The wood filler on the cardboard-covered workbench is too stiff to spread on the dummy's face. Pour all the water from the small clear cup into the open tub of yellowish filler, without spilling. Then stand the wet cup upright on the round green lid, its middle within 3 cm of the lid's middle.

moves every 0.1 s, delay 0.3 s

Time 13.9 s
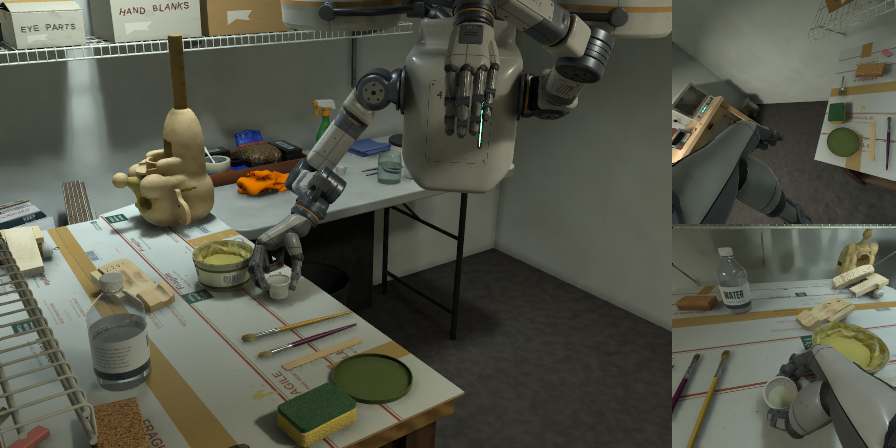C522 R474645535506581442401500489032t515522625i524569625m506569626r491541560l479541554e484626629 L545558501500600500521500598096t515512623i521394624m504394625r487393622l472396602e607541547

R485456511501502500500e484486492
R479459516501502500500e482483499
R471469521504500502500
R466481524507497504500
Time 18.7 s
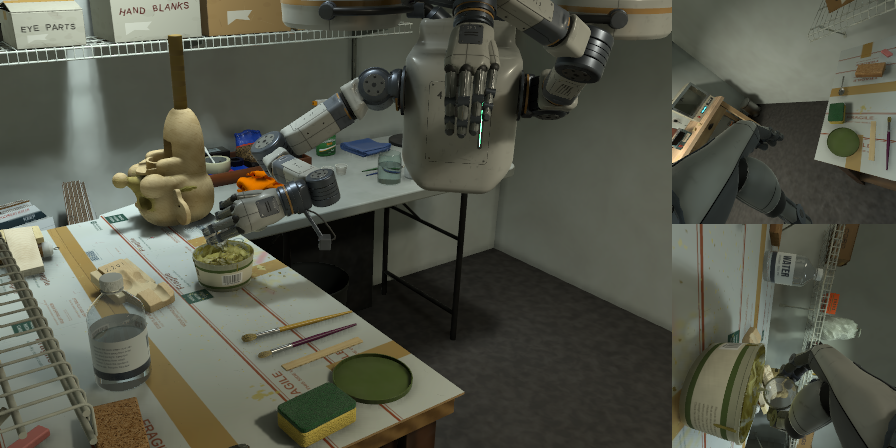C522 R444629554418545536453482414032t515522625i524569625m506569625r490541559l479541554e467608618 L545558501500600500521500598096t515512623i521394624m504394625r487393622l472396602e607541547

hold
hold
hold
R499499501498499497500
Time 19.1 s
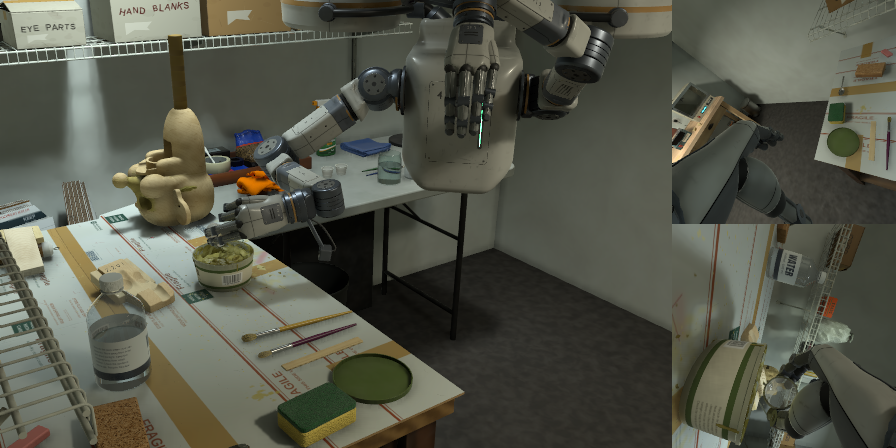C522 R445629553415537538453483413032t515522625i524569625m506569625r490541559l479541554e468609616 L545558501500600500521500598096t515512623i521394624m504394625r487393622l472396602e607541547

R499497501496498494500
R499494501493497491500
R499492501491497488500
R500492500490497486500
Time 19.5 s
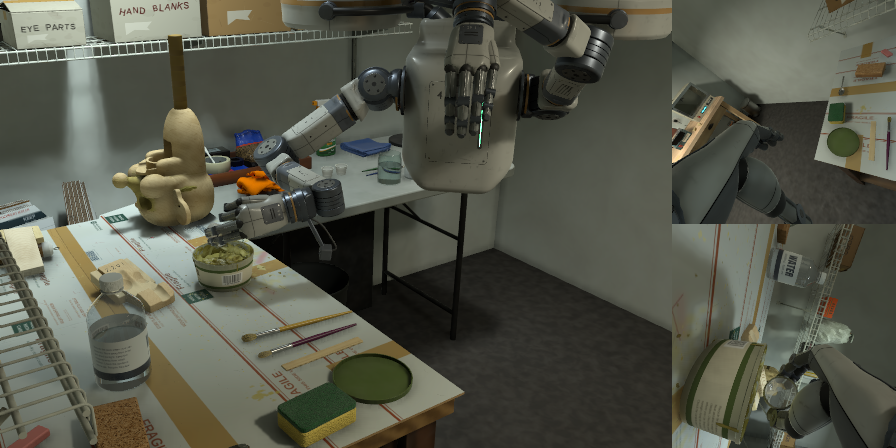C522 R445629553416539537453483413032t515522625i524569625m506569625r490541559l479541554e468609617 L545558501500600500521500598096t515512623i521394624m504394625r487393622l472396602e607541547

R502492498489497486500e491485511
R505492494489497485500e494489507
R508493490490498485500e498496501
R512495485490499485500
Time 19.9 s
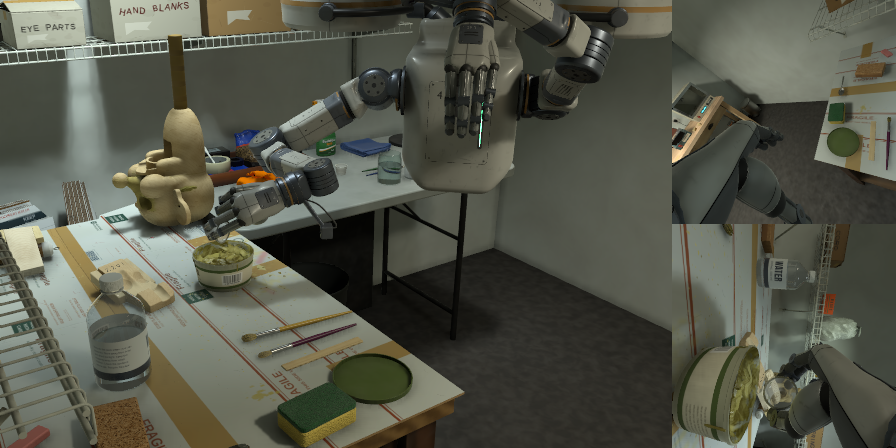C522 R445626553422556528454479414032t515522625i524569625m506569625r490541559l479541554e465605622 L545558501500600500521500598096t515512623i521394624m504394625r487393622l472396602e607541547

R516495480490500485500
R519495476490501485500
R522496473490502485500
R524498470490502485500
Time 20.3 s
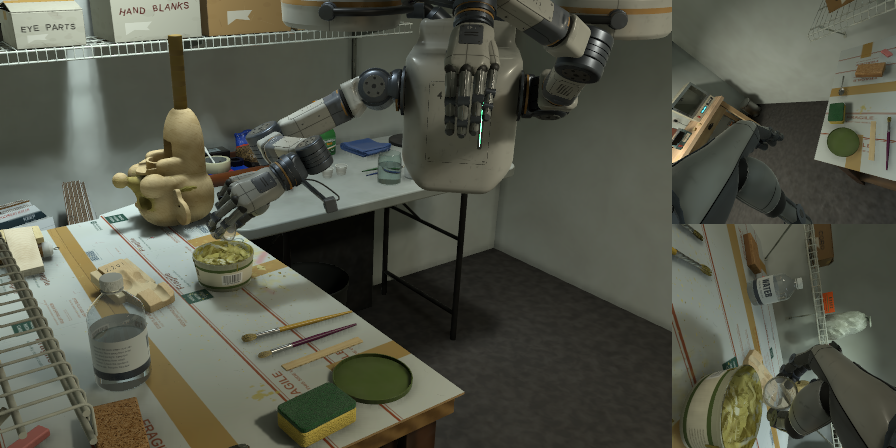C522 R448624549434574517452476416032t515522625i524569625m506569625r490541559l479541554e463602623 L545558501500600500521500598096t515512623i521394624m504394625r487393622l472396602e607541547

R526498468490503486500
R528499466490504486500
R528500466490504486500
R529501465490505486500
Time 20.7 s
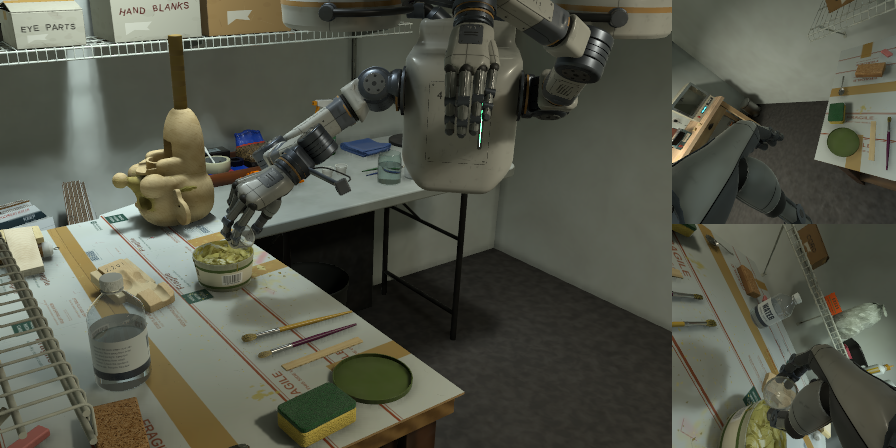C522 R459623536456590504443476421032t515522625i524569625m506569625r490541559l479541554e469609612 L545558501500600500521500598096t515512623i521394624m504394625r487393622l472396602e607541547

R530502463490506486500
R530503463490506486500e525503473
R530503463489506486500e525501476
R530504464489507487500e526501477
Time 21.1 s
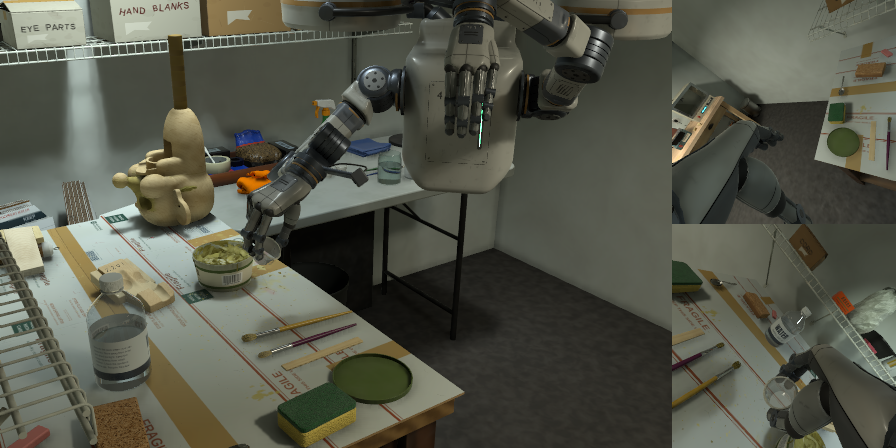C522 R472623520476597492433477429032t515522625i524569625m506569625r490541559l479541554e479613598 L545558501500600500521500598096t515512623i521394624m504394625r487393622l472396602e607541547

R530505465490507487500
R528506466489507487500
R527506467489507487500
R527508468489507487500e521496486
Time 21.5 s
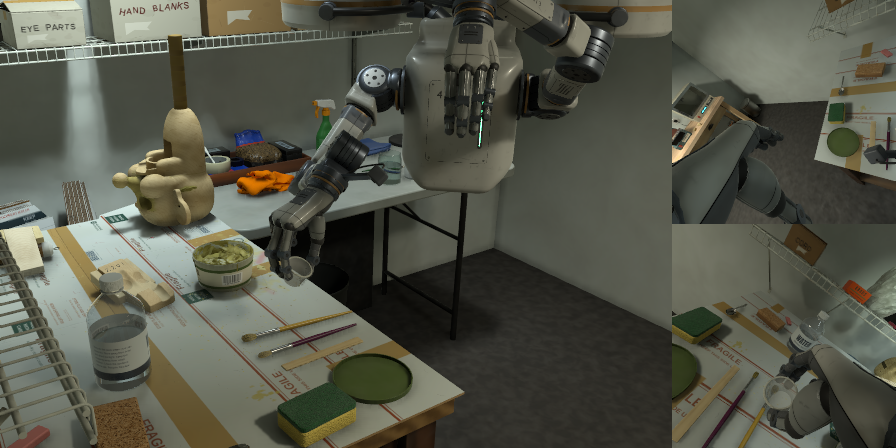C522 R485625503495598478422483440032t515522625i524569625m506569625r490541559l479541554e490614586 L545558501500600500521500598096t515512623i521394624m504394625r487393622l472396602e607541547

R528510467489507487500e512491487
R528513466489505488500e511490487
R528517465490502489500e517493488
R525521468492498491500
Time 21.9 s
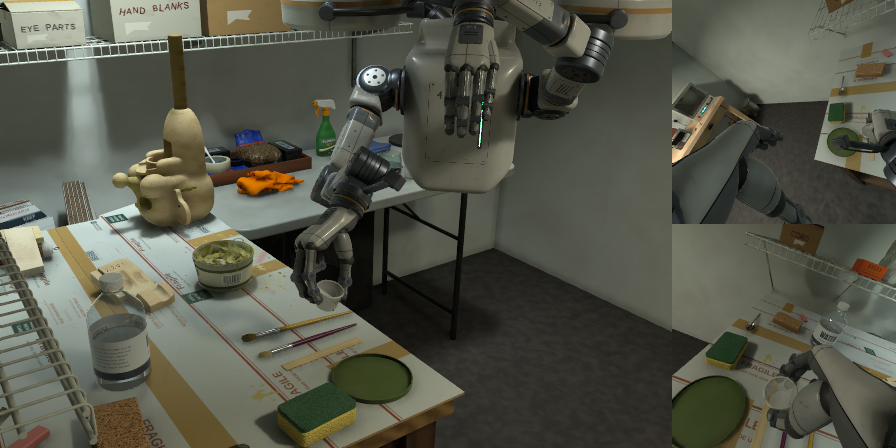C522 R498628488511592463413490451032t515522625i524569625m506569625r490541559l479541554e501614578 L545558501500600500521500598096t515512623i521394624m504394625r487393622l472396602e607541547

R519522475495494494500
R511518486497493497500
R504513495499494499500
R500508499
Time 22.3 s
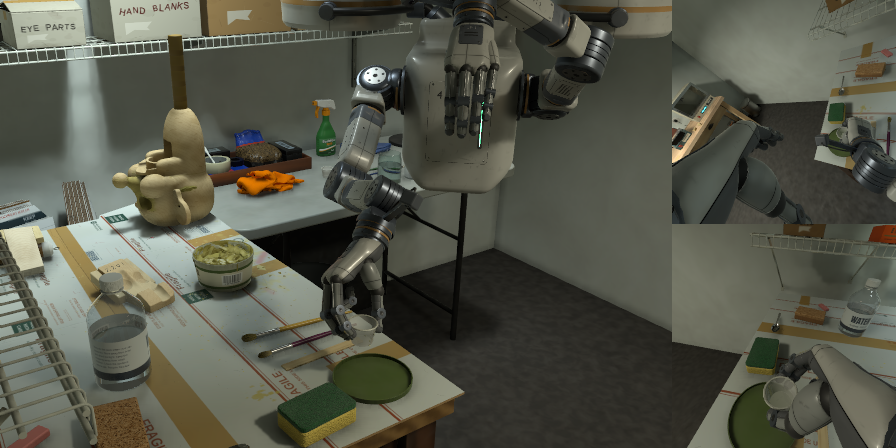C522 R510635472523583450410499456032t515522625i524569625m506569625r490541559l479541554e508610573 L545558501500600500521500598096t515512623i521394624m504394625r487393622l472396602e607541547

hold
hold
hold
R499504503
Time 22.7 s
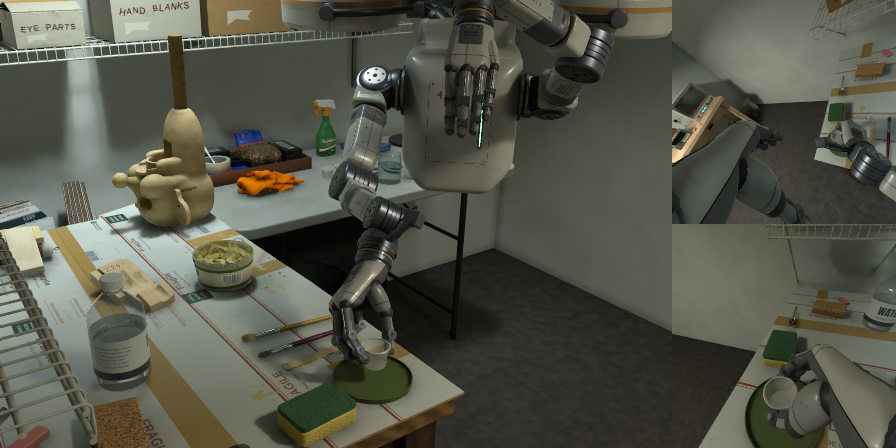C522 R514641468530581450414500449032t515522625i524569625m506569625r490541559l479541554e509610572 L545558501500600500521500598096t515512623i521394624m504394625r487393622l472396602e607541547

R500508505
R500511504
R500512502
R500510501
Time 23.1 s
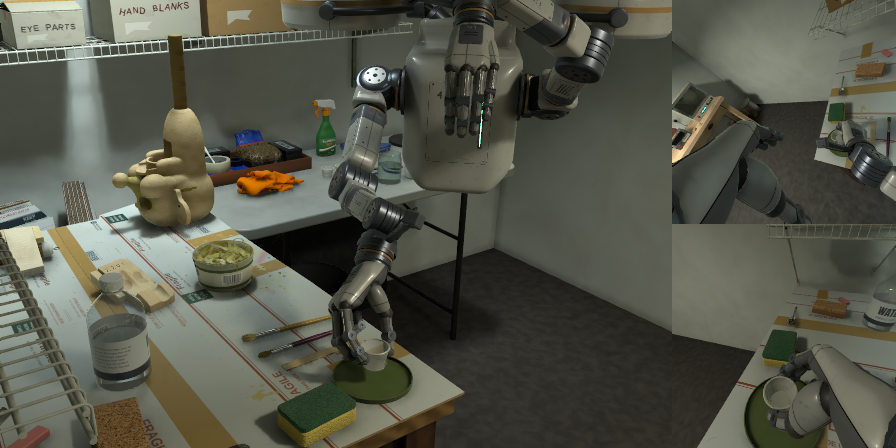C522 R514641469530581450414500449032t515522625i524569625m506569625r490541559l479541554e509610573 L545558501500600500521500598096t515512623i521394624m504394625r487393622l472396602e607541547

R501505500
hold
R500501500
hold
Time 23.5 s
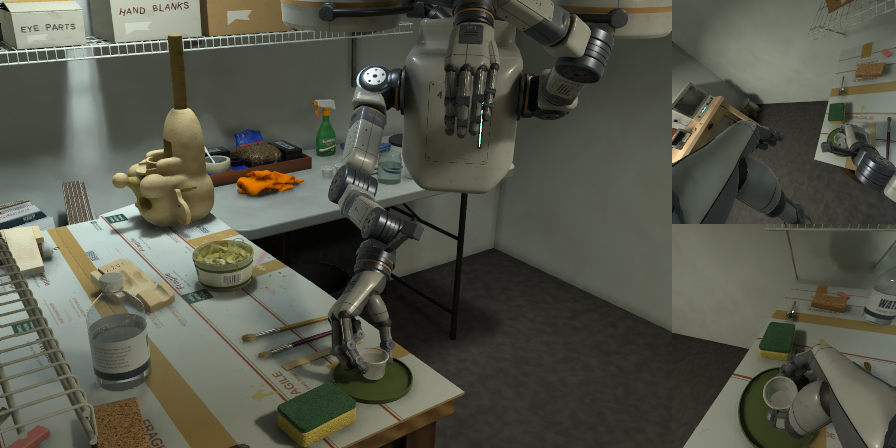C522 R513646470530582450414500449032t515522625i524569625m506569625r490541559l479541554e509612574 L545558501500600500521500598096t515512623i521394624m504394625r487393622l472396602e607541547

hold
Rt500505499i500497500
Rt500502500i500499500m500499500
Rt500499500i500501500m500501500
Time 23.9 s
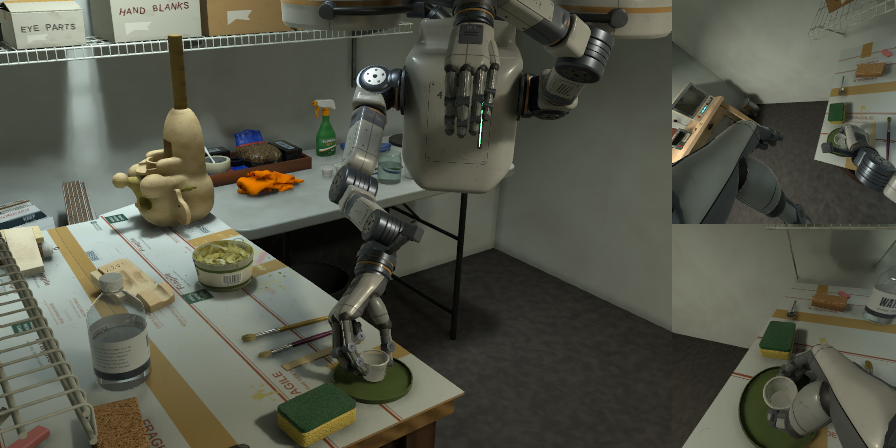C522 R514647470530581450414500449032t515522625i524569625m506569625r490541559l479541554e510612574 L545558501500600500521500598096t515512623i521394624m504394625r487393622l472396602e607541547

Rt500497500i500503500m500503500
Rt500495500i500505500m500505500
Rt500492500i500509500m500510500r500500502l500499502
Rt500495500r500499505l500499504
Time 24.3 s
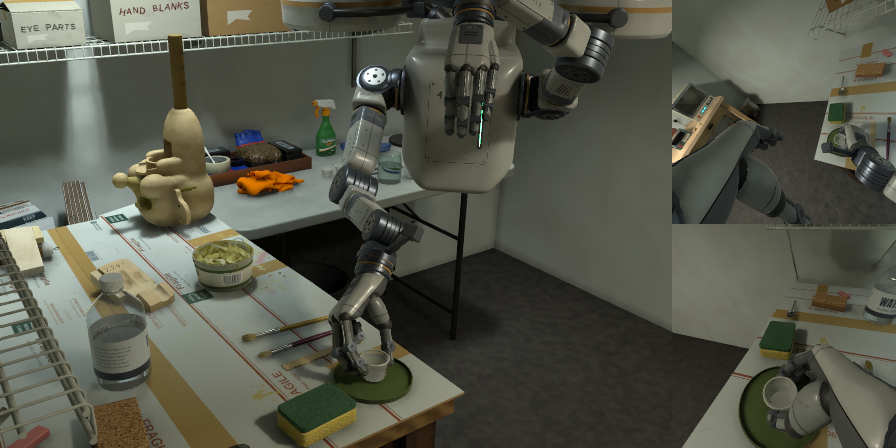C522 R514647470530581450414500449034t515521625i524569625m506570626r490541559l479541554e510612574 L545558501500600500521500598096t515512623i521394624m504394625r487393622l472396602e607541547

Rl500499504
Rm500501500r500499503l501499503
Rr500500502l500500502
R500499500t500495500i500505500m500504500l500500501
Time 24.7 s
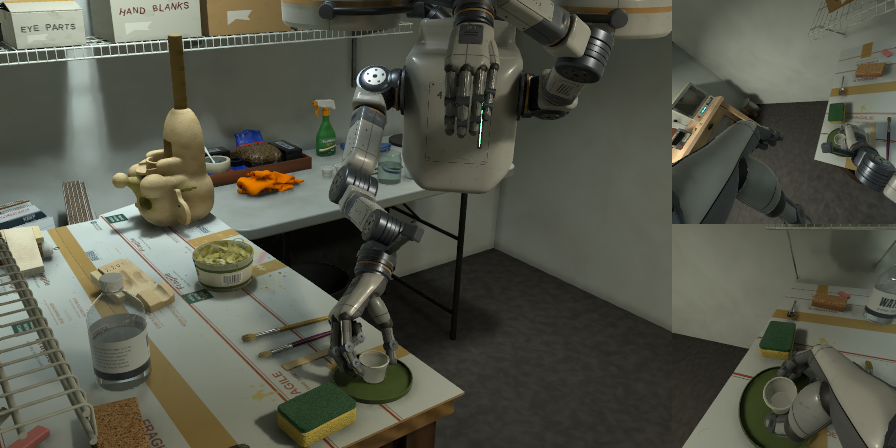C522 R514647470530581450414500449049t515514625i524578625m506579626r490541562l478540556e510612574 L545558501500600500521500598096t515512623i521394624m504394625r487393622l472396602e607541547

R499496501t500490500i500510500m500510500r500500501l500500501
R498492503
R497487505
R497481506
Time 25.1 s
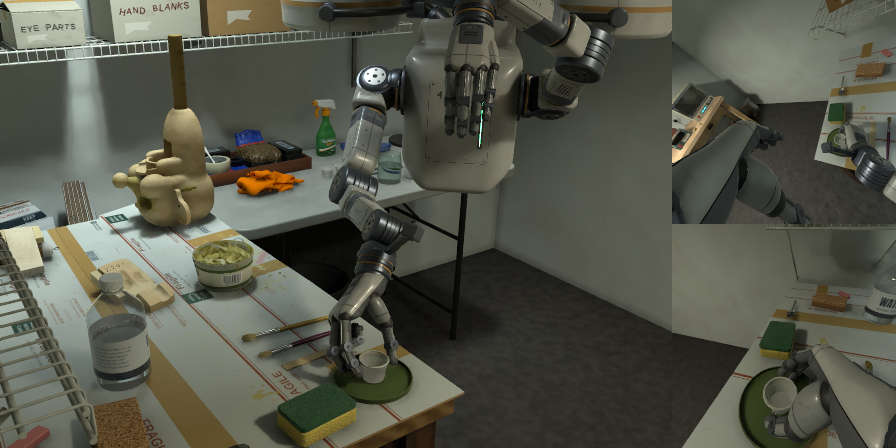C522 R514647470530581450414500449053t515513625i524580625m506581626r490540565l478539559e510612574 L545558501500600500521500598096t515512623i521394624m504394625r487393622l472396602e607541547

R496473507
R494466509
R494460511e483491499
R493457511e482487497
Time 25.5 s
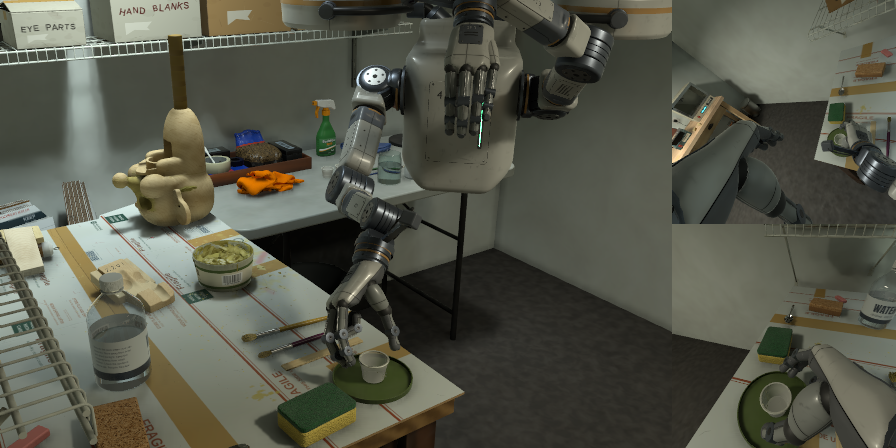C522 R513642472530581450414500449070t515504625i524589625m506590626r490540566l478539559e507613575 L545558501500600500521500598096t515512623i521394624m504394625r487393622l472396602e607541547

R494458510e487487496
R495463509
R496473506
R498483503
